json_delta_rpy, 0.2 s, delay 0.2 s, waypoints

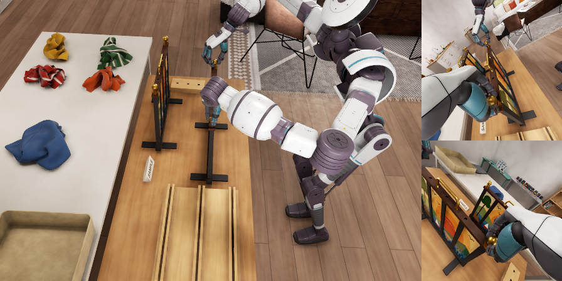R 623 -221 391, -1 0 -100, 98 22 -1, 16, tips 20 40 152, 34 76 154, 8 77 154. L 689 217 394, 0 0 -100, -5 100 0, 18, tips 23 -38 153, 34 -78 155, 8 -75 154. Base. Camera 885 1494 1453, -11 -73 -67, -99 11 4

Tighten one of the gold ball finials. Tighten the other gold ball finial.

{"right": {"position": {"x": 0.0, "y": 1.2, "z": 0.8}, "rotation": {"roll": -0.2, "pitch": 0.0, "yaw": -21.4}, "grip": 0.01, "thumb": {"thumb_x": 6.1, "thumb_y": 28.0, "thumb_z": -10.5}, "index": {"index_x": -2.6, "index_y": -14.8, "index_z": -4.9}, "middle": {"middle_x": -0.1, "middle_y": -13.5, "middle_z": -5.5}}, "left": {"position": {"x": 0.8, "y": 0.3, "z": 0.8}, "rotation": {"roll": 0.4, "pitch": 0.1, "yaw": -20.7}, "grip": 0.03, "thumb": {"thumb_x": -1.5, "thumb_y": -26.0, "thumb_z": -9.9}, "index": {"index_x": -2.3, "index_y": 15.9, "index_z": -5.5}, "middle": {"middle_x": -0.4, "middle_y": 11.5, "middle_z": -5.1}}, "base": {"forward": 0.1, "left": -0.1, "turn_left": 0.0}}
